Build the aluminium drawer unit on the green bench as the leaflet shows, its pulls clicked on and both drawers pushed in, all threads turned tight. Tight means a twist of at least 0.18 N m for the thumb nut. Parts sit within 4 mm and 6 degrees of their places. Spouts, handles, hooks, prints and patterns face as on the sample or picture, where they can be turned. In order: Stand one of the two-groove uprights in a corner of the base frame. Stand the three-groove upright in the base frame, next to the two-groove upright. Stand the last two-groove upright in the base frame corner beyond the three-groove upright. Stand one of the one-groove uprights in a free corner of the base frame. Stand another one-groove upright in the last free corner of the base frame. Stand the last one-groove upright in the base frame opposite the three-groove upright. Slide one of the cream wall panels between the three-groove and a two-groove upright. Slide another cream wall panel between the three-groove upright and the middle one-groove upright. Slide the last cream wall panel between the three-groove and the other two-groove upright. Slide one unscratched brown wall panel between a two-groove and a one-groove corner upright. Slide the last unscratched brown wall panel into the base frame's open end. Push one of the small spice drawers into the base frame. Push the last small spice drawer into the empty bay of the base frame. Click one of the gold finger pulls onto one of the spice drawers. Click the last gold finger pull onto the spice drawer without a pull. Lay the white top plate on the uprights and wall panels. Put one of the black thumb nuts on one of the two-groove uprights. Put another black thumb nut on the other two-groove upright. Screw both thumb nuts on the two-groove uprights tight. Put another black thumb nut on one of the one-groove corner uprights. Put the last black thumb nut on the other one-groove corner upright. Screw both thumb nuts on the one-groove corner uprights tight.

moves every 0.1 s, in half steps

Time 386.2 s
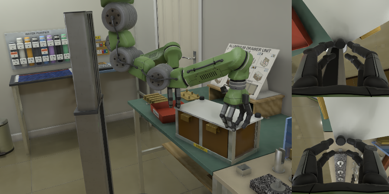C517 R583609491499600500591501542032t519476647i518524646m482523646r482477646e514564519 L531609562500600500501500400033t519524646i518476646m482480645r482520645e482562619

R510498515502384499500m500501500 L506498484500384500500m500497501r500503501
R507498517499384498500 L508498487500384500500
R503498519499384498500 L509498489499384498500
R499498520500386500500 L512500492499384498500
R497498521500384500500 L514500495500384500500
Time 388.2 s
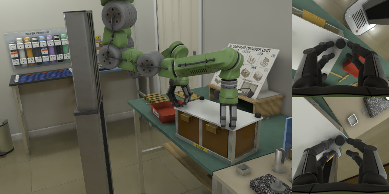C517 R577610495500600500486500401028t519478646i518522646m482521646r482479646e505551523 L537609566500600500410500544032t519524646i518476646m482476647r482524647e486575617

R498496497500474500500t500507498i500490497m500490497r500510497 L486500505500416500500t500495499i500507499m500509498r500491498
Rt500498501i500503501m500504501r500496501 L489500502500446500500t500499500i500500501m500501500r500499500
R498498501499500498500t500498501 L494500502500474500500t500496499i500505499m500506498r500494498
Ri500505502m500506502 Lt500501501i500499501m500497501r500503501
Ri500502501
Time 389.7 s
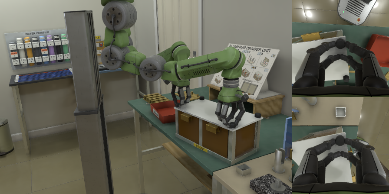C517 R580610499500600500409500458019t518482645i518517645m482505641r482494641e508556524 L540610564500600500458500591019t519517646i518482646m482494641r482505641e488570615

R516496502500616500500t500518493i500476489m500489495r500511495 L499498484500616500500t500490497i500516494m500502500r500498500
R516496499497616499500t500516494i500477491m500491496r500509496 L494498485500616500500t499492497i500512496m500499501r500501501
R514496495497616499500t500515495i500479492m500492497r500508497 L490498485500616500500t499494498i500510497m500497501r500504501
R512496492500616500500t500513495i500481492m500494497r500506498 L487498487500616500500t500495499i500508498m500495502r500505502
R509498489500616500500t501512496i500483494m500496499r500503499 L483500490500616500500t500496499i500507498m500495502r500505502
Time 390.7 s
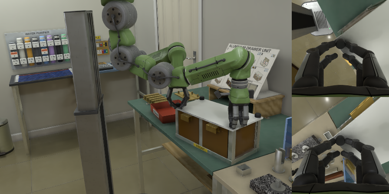C517 R587609494500600500517500599021t518482647i518519647m482509644r482490643e515563520 L535609557500600500599500483022t518519647i518481647m482485646r482515646e485562615

R488498486500616500500t500502499i500496499m500506502r500494502 L481498511500616500500r500502500
R485500488500616500500i500496499m500505501e496508493 L482500512500616500500t500496499i500505499m500501500r500499500
R482500491500616500500t500503499i500494498m500502500r500499500 L486500515500616500500t500494498i500507497m500503499r500497498
R481498493500616500500t500506498i500490497m500496499r500504499 L488500518498616501500t500492498i500510497m500506498r500494498
R481498496500616500500t500509497i499485495m500490497r500509497 L492500520498616501500t500493498i500509497
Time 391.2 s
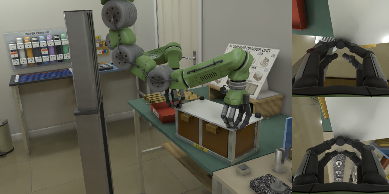C517 R583609491500600500593500536021t518482646i518519647m482514645r482486645e514566519 L531610560500600500536500407021t518518647i518482647m482487645r482513645e482557619

R478498500500616500500t500509497m500491497r500509497 L496498519499616498500t500494498m500502499r500498499e492494513
R479498505500616500500t500508497i499487495m500496498r500505498e496514501 L499498520499616498500t500495499i500507498m500499501r500501501e495502511
R481498508500616500500t500506498i499490497m500502501r500498501e494506499 L503500519500616500500t500496499i500506498m500497501r500503501e497506507
R481498511500616500500t501504499i499493498m500505502r500495502e489514505 L508500519500616500500t500497499i500505499m500496502r500504502e501500504
R485498513500604500500t500502499i500496499m500502501r500498501e493512504 L508500516500606500500t500498499i500503499m500499500r500501500e501498502
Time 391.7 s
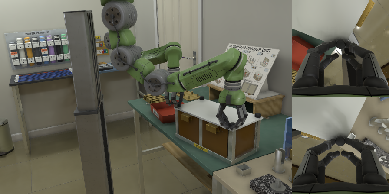C517 R579609491500600500578500438021t518482647i518519647m482509644r482491644e511570520 L532610565500600500438499422021t519519647i518481647m482487645r482513645e480557622

R489498512500584500500t500501500i500499500m500498499r500502499 L507498510500584500500t500499500i500501500m500502499r500498499
R494498509500546500500t500499500i500501500m500498499r500502499 L503498505500546500500t500501500i500499500m500502499r500498499
R498496501500494500500t500499500m500500499r500500499 L498498501500494500500t500501500i500499500m500500499r500500499
R502496496500446500500t500498500i500502500m500502500r500498500 L491496497502448499500t500502500i500498500m500498500r500502500
R506496491500410500500t500497500i500502500m500503500r500497500 L487496492502412499500t500503500i500497500m500497500r500503500
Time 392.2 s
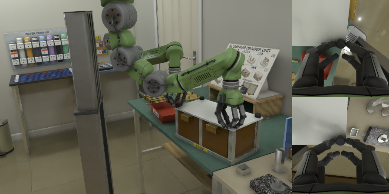C517 R578609492500600500563500423025t518480647i518521647m482509643r482491643e510571520 L532609565500600500422500437025t519521647i518480647m482488644r482512644e481556622

R510498491500392500500t500496500i500505500m500510502r500491502 L488498489500392500500t500505499i500495499m500492501r500509501
R514498493500386500500m500511503r500489503 L490500485499384498500t500503500i500497500m500491502r500509502
R518498498500384500500i500502500m500510503r500490503 L494500485500384500500t500501500i500498500m500492502r500508502
R517496500499384498500m500507502r500493502 L499498484500384500500m500495501
R516496506499384498500r500496501 L502498484500384500500
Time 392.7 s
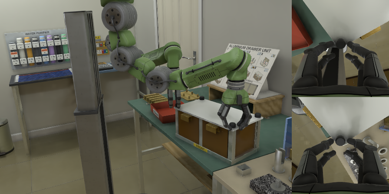C517 R582609490500600500599500512033t518476647i518525647m482522646r482479646e514566519 L531609561500600500511500401033t519524647i518476647m482478646r482522646e482562619

R514498510500384500500 L503498483500384500500m500498500r500502500
R513498513500384500500r500498500 L505500487500384500500
R510498515500384500500m500501500 L509498489500384500500
R507498517499386498500 L514498493499384498500
R503498519502386499500 L517498496499386498500
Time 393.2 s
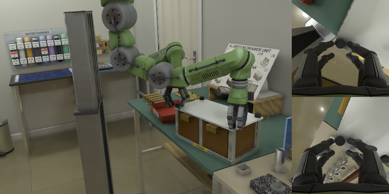C517 R586609493500600500541500591033t518476647i518525647m482524647r482476646e515562520 L534609558500600500591500459033t519524647i518476647m482476646r482524647e485566615

R499498520500384500500 L514500500500386500500
R496496519500384500500 L514500503500384500500
R492498520500384500500 L516498506500384500500
R491498518502384499500 L514498510500384500500e512506497
R487500516500384500500 L512498514500384500500e507504500
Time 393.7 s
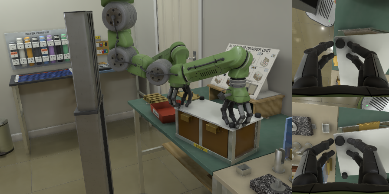C517 R585609498500600500442499582033t518476647i518525647m482524647r482476646e513559522 L538609558500600500582500557033t519524647i518476647m482476646r482524647e489570613

R485498513499384498500e492492506 L508500516500384500500e503500505
R481498511500384500500e483494507 L507500517500384500500
R480496506500384500500e482488505 L503500519500386500500
R478498503500386500500e482484505 L499498520500386500500
R480498499502386499500 L495498521500384500500
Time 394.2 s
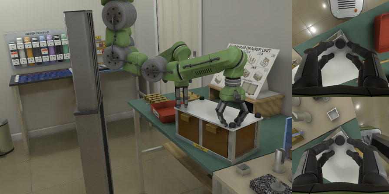C517 R581609500500600500400500492033t518476647i518525647m482524647r482476646e509556524 L540609562500600500493500600033t519524647i518476647m482476646r482524647e489572614

R481498496502384499500 L493498519500384500500
R483500492500384500500 L490500517500384500500
R485500488500384500500 L486502515500386500500
R488500486499384498500 L482502512500386500500
R489500488499394498500t500502500i500497500m500498500r500501500 L482500510500394500500t500498499i500502499m500501500r500499500
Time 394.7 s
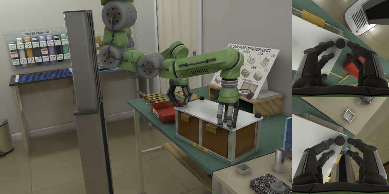C517 R578609497500600500456500410033t518476647i518525647m482524647r482476646e505552523 L537609566500600500411500545033t519524647i518476647m482476646r482524647e486575617

R493500490500416500500t500506498i500491497m500492498r500507498 L485500506500416500500t500493498i500509497m500507498r500492498
R498498494500446500500t500502500i500498500m500498500r500501500 L489500502500444500500t500498500i500502500m500501500r500499500
R501498497500474500500t500499500r500500501 L494500499500474500500t500495499i500508498m500507498r500492498
Lt500502501i500498501m500498501r500502501
Ri500501500 L498498501500500500500m500498501
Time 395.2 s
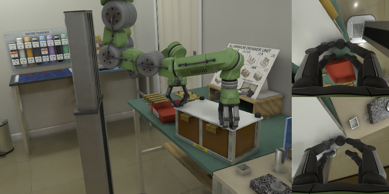C517 R577610495500600500498500400028t518478646i518522647m482521647r482477647e505550523 L536610566500600500400500502023t519520646i518481646m482481645r482519645e485575618

Rm500501500 L498498504t500503500i500496501
Li500498500
R498496504500512500500t500505500i500495500m500496500r500506500 L499498503500512500500t500496500i500504500m500504500r500496500
R497496507499534498500 L502498503500534500500t500496500
R499496513499564498500t500502499i500496499m500496499r500505498 L508500502500564500500t500496500m500504500
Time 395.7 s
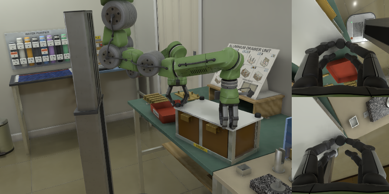C517 R577609495500600500492500400024t518480647i518520647m482520647r482480647e505551523 L536609566500600500400500508025t519520646i518479646m482480646r482520647e485575618

R501498516500596500500t500511495i500483493m500483493r500517493 L512500499500596500500t500494498i500509497m500509497r500491497
R507498517500616500500t500520491i500471486m500473487r500527486 L514500493499616498500t500486494i500522491m500520491r500479491
R511498517500624500500t500520491i500471486m500475488r500524488 L512500489499624498500t500480491i500530485m500526487r500473486
R513496515500624500500t500520492i500473488m500485493r500515493 L509498484500626500500t500483493i500526488m500516492r500483492
R516496509500624500500t500517493i500476489m500489495r500512495 L503498483500626500500t500484494i500524490m500510496r500489496
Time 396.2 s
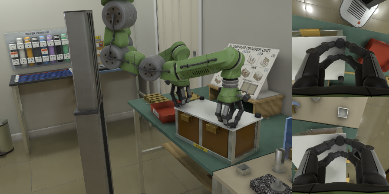C517 R580610499500600500410500456019t518482646i518517646m482505641r482495641e507556524 L540610564500600500456500590020t519517646i518482646m482494641r482505641e487571616

R516496506500626500500t500515494i500478491m500491496r500510496 L499498481500624500500t500486495i500522492m500508498r500492497
R516496502499626498500t500513495i500480492m500493497r500507497 L495498482499624498500t500488496i500519493m500506499r500494498
R515496497499626498500t500511496i500483494m500496498r500505498 L492498484499624498500t500490496i500516494m500503499r500497499
R514496493500624500500t500510497i500485495m500497499r500503499 L485498486500626500500t500492497i500512496m500499500r500501500
R512498489500624500500t500509497i500487496m500499500r500501500 L482498488500626500500t500495498i500509497m500497501r500503501
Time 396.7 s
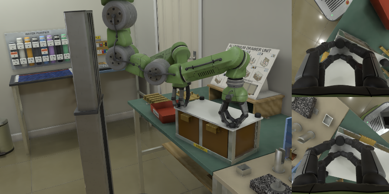C517 R585610499500600500421500561020t518482646i518518646m482507642r482494642e512560523 L539610559500600500561500579021t519518646i518481646m482493643r482506643e488566614

R510498486500626500500t501508497i500488496m500500501r500500501 L480500492500624500500t500496499i500507498m500495502r500505502
R504498485500626500500t501507498i500490497m500501501r500498501 L478500496500624500500i500506498
R500498483500624500500t500505499i500492498m500503501r500497501 L477500501500624500500i500508498m500498501r500502501
R495498482500624500500t500504499i500494498m500504501r500496501 L477500506500626500500
R490498482500624500500t500503499i500495498m500505501r500495501 L478500510500624500500
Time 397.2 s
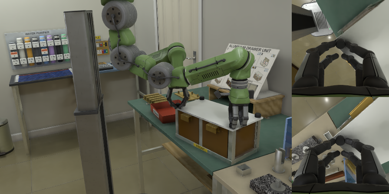C517 R586610494500600500520500598021t518482646i518519647m482510644r482491644e515563520 L534610557500600500598500480022t519519647i518481647m482489645r482510645e485562615

R488498486500626500500t500502499i500495498m500505501r500495501 L480500513500624500500i500507498
R485498488500626500500m500503501 L482500517500624500500
R482498491500624500500t500505498i500492497m500498499r500502499 L486500519500624500500i500506498m500499500r500501500
R479498495498624501500t500509497i500487495m500492497r500508497e490510500 L490500521500626500500i500505498r500502500
R477498498500624500500t500512496i500481493m500487495r500513495 L494500523500626500500m500498500
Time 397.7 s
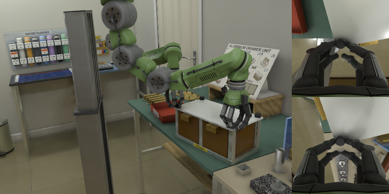C517 R583610490500600500597500525021t518482646i518519646m482511644r482490644e514567519 L531610561500600500525500403022t519519647i518481646m482488645r482511645e481557619

R478498503500624500500i500481493 L498500523500624500500i500506498m500499500e492490513
R478498507500624500500t500510496i500483494m500496498r500505498e496514501 L503500522500624500500t500493497i500509497m500502499r500497499e497502509
R481498511500626500500t500507498i500486496m500499500r500501500e493506504 L507498522500624500500t500491497i500511496m500506498r500494498e499508506
R485498513500614500500t500504499i500492498m500499500 L510498518500614500500t500495498i500506498m500503499r500497499e501500504
R489498512500590500500t500501500i500499500m500499500r500501500 L509500510500590500500t500499500i500501500m500498501r500502501
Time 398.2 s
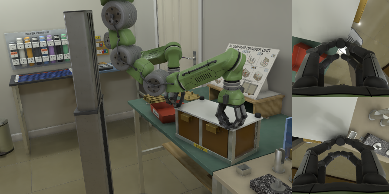C517 R579610492500600500574500432020t518482646i518519646m482507643r482494643e510571520 L532610565500600500433500426021t519519646i518482646m482491643r482509643e480557622

R494496509500550500500t500500499i500501500m500500499r500500499 L506498506500550500500t500501500i500499500m500495501r500505501
R498494501500496500500t500499500i500501500m500501500r500499500 L498496501500498500500t500502500i500498500m500495501r500505501
R501494494500448500500t500498500i500502500m500502500r500498500 L491494497500448500500t500502500i500497500m500496501r500505501
R506496491500412500500t500498500i500502499m500503500r500497500 L487496492499412498500t500503500i500497500m500496500r500504500
R512496492500392500500t500495500i500505500m500510502r500489502 L487498487500392500500t500503500i500497500m500493501r500508501
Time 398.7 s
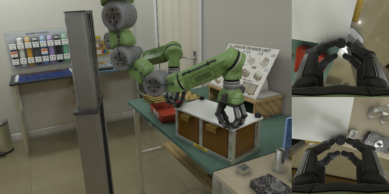C517 R579609492500600500576500435026t518479647i518522647m482509643r482492643e511570520 L532609565500600500435500424028t519522647i518478646m482485645r482515645e480557622

R514498493500384500500t500496500i500503500m500512503r500487503 L488500486500384500500m500492501r500508501
R517498496499384498500m500511503r500488503 L494498485500384500500
R516498502499384498500m500507502 L497500485500384500500i500499500m500496501r500504501
R516496506500384500500m500504501r500496501 L502498484500384500500
R514498510500384500500m500503501 L504498485500384500500r500502501
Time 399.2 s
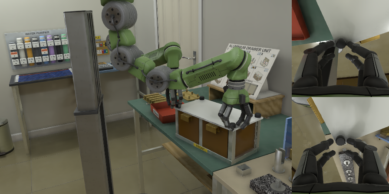C517 R583609491500600500595500532033t518476647i518524647m482522646r482477646e514565519 L531609561500600500531500405032t519524647i518476646m482477646r482523646e482562619

R513498513500384500500 L507498486500384500500
R510498515499384498500r500499500 L509500489500384500500
R508496516499384498500 L512498492500384500500
R502498518500384500500 L514498495499384498500
R499498520500384500500 L516498499499384498500
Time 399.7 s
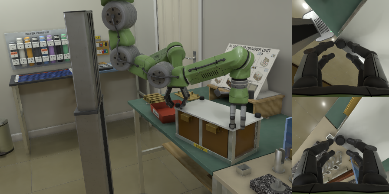C517 R586609494500600500521500598033t518476647i518524647m482524647r482476646e515562520 L534609558500600500598500479032t519524647i518476646m482477646r482524647e486567614

R497498521500386500500 L517500503500386500500
R492498520500386500500 L516500506500384500500
R491498518500384500500 L514498510500384500500
R487498516499384498500 L512498514500384500500e507504500
R483498514499384498500e489492505 L508498516500384500500e503498505
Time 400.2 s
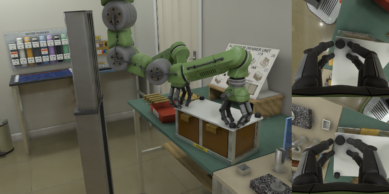C517 R585609498500600500434500575033t518476647i518524647m482524647r482476646e512559522 L538609559500600500575500566032t519524647i518476646m482477646r482524647e489570613

R481498511500384500500e491502504 L505500518500386500500e500498507
R480498506500384500500e496508501 L502500521500386500500e497502509
R481498503500384500500 L501498519499384498500
R480498499499384498500 L496498519499384498500
R481500496500384500500 L493500519500384500500
